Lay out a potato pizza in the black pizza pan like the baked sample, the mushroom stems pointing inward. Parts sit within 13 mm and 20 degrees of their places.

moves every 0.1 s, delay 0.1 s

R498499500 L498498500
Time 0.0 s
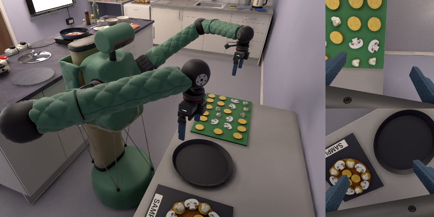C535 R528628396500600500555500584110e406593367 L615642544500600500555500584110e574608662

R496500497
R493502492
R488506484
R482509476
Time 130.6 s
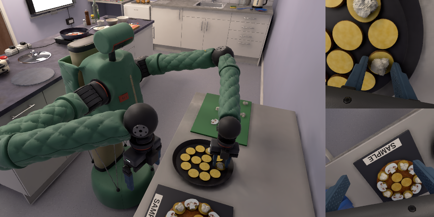C535 R489641357500600500562500579110e368620362 L567688407500600500598500482040e585611532

L503480516500496500500e500491508
L506481529500494500500e505490520
L507485540500493500500e510492530
L510490550500493500500e513494539
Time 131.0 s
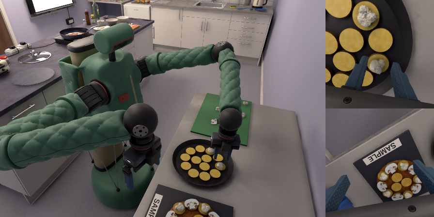C535 R489641357500600500562500579110e368620362 L569681415500600500599500488040e587605542

L510493555500493500500e514495544
L511496558500493500500e514499547
L511498558500493500500e512499548
L512499559500493501500e510501549
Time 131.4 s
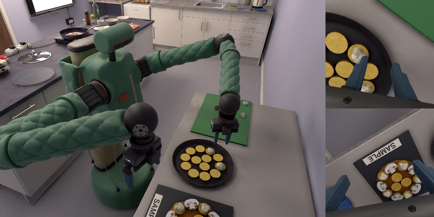C535 R489640357500600500562500579110e367620362 L573679438501600500600499498040e592602565

L511498558501493501500e508501548
L511498558501493500500e506502550
L511499558500493500500e504504550
L511499559500493500500e503507552
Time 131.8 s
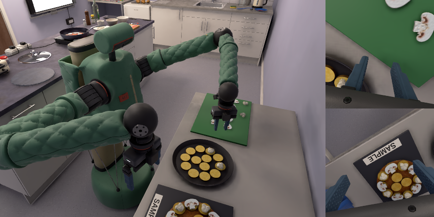C535 R489641357500600500562500579110e367620362 L578679461500600500600500509040e594602588

L512498560501492500500e501507553
L511500558501493500500e499508551
L511501558500493500500e496510552
L511502559500493500500e494512554
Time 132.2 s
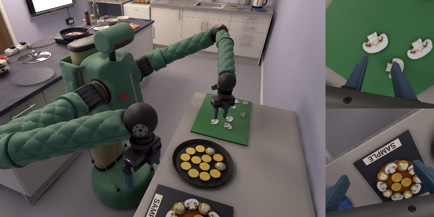C535 R489640357500600500562500579110e367620362 L582680485500600500598500519040e593604614

L511503557501493501500e493514551
L510503550501493501500e493514544
L508504542500493500500e493514536
L506503530500494500500e495510524
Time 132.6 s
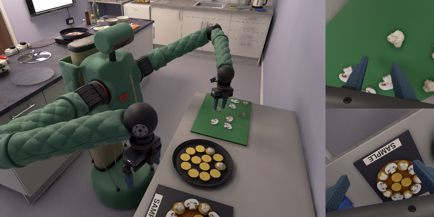C535 R489640357500600500562500579110e367620362 L587681507500600500596500529040e589610635

L503502519500495500500
L501501509
hold
hold
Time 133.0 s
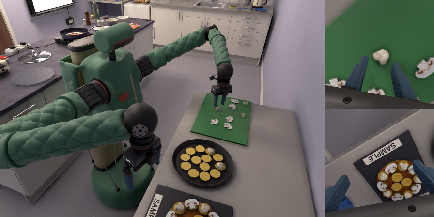C535 R489641357500600500562500579110e367620362 L588682514500600500594500534040e588612640

hold
L500507501
L500515501500499500500
L500519501500498500500
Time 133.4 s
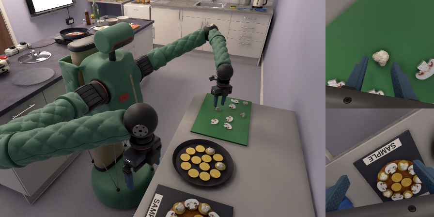C535 R489641357500600500562500579110e367620362 L588686514500600500594500535040e588613640

L500515500
L500509501
L500502501
hold
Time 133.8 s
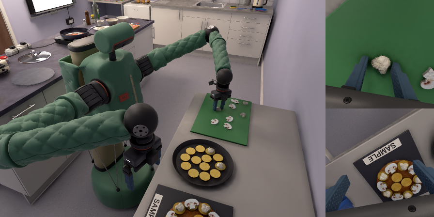C535 R489641357500600500562500579110e367620362 L588690514500600500593500536040e589615639

L500499501500500500497
hold
L500499501500500500497
hold
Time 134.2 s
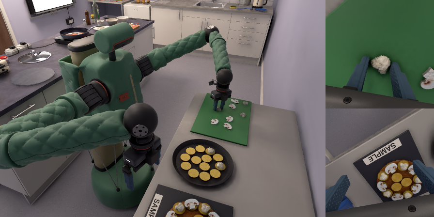C535 R489641357500600500562500579110e367620362 L588690514500600500593500536034e589615639

L499499502500500500497
hold
hold
L500499501500500500497
hold
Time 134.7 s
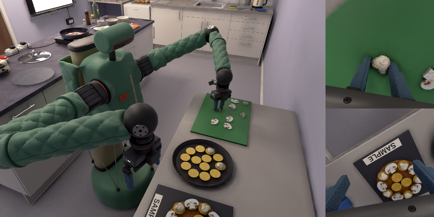C535 R489641357500600500562500579110e367620362 L588690514500600500593500536031e589615639

hold
hold
L500493501
L499487500e500495496
L497481496499499500500e499489491
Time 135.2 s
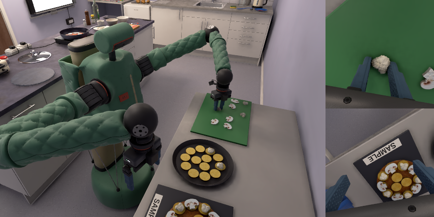C535 R489641357500600500562500579110e367620362 L588689514500600500593500536030e589614639

L495479489500498500500
L491480476500497500500
L487485465500497500500
L485490456500497500500e509484449
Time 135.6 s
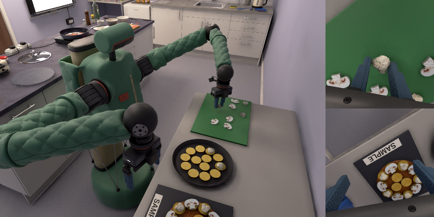C535 R489640357500600500562500579110e367620362 L586681506500600500592500539030e590607629

L483493451500498500500e508483443
L482496449500498500500e507486440
L481498449499497500500e506490440
L481499449499497500500e504492439
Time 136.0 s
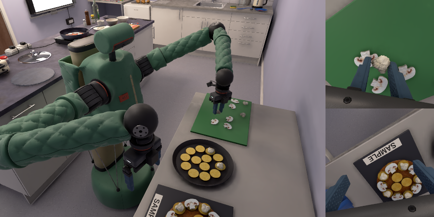C535 R489641357500600500562500579110e368620362 L579679485500600501591500542030e592601606

L481499448499497500500e502494438
L482499450499497500500e500497441
L481499449499497500500e497498439
L482498449e495499440
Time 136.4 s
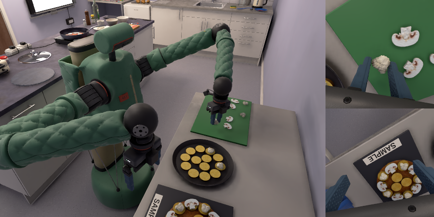C535 R489641357500600500562500579110e368620362 L571679464499600500589500546030e592597583

L482498448499498499500e493500439
L482498449499497499500e491502440
L481499449500497500500e489504441
L481499450500497500500e487506442
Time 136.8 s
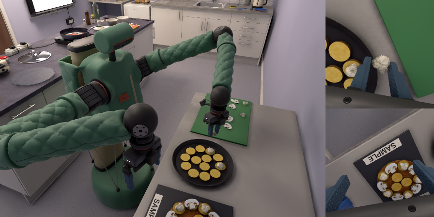C535 R489641357500600500562500579110e368620362 L564679441500600500587500550030e588596560

L482499450499497500500e485506444
L482499449499497500500e484509444
L481501448499497500500e482512443
L481503449499497500500e480514443
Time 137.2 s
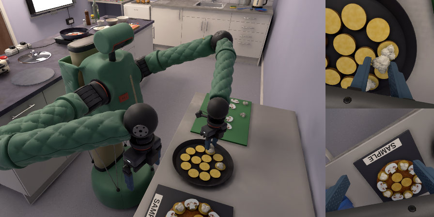C535 R489641357500600500562500579110e368620362 L556680419500600501585500553030e582598538

L482504450e478515444
L485504456499498499500e479516451
L487505464499497499500e481517457
L491504475499497500500e486515468
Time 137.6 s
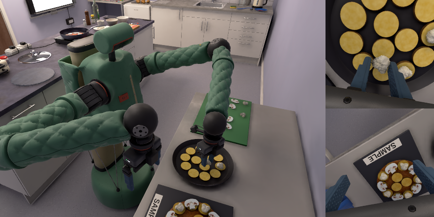C535 R489641357500600500562500579110e368620362 L550682399500600501583500556030e573602520

L494502485e490511478
L497500494499499500500e494508486
Le497508490
hold
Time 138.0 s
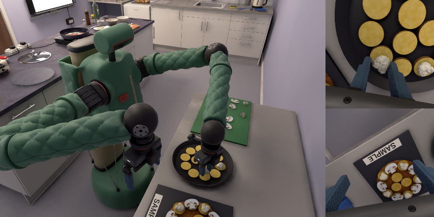C535 R489641357500600500562500579110e368620362 L547684393500600500581500558030e571603516

hold
L500507502
L500514502
L500515502
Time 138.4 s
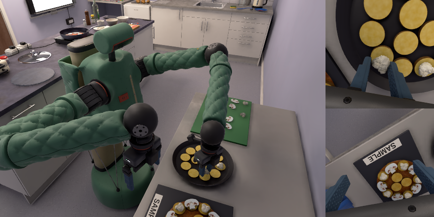C535 R489641357500600500562500579110e368620362 L547686393500600500581500558030e572604516

L500510501
L500504502
L500501502500500500510
hold
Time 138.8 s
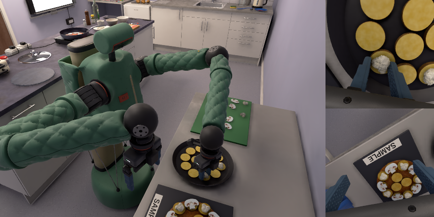C535 R489641357500600500562500579110e368620362 L547690393500600500581500558030e572606515

hold
hold
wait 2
L499493501
L500487502e496499495
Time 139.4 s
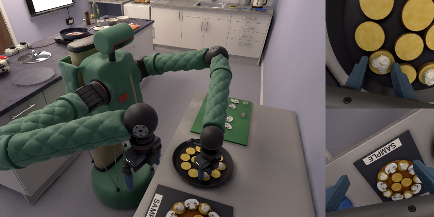C535 R489641357500600500562500579110e368620362 L548690393500600500581500558040e572606515

L503481507e498496500
L508479513e502495507
L515482523500501500500e509497516
L523484533e515497525
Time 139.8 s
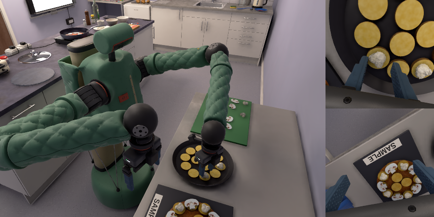C535 R489641357500600500562500579110e368620362 L549684395500600500581500558040e573602518

L528489541500501500500e519498533
L532492546e521500538
L532497547500501500500e521503538
L533498548e520504539
